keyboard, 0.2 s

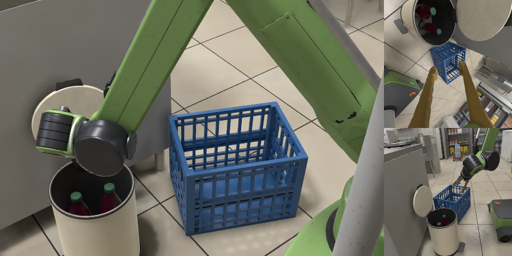R -191 861 920, 25 75 61, -29 -54 79, 58. Camera 1457, 1 65 76, 100 -1 0

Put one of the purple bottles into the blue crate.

> a2 f21 w22 k4 e5 j5
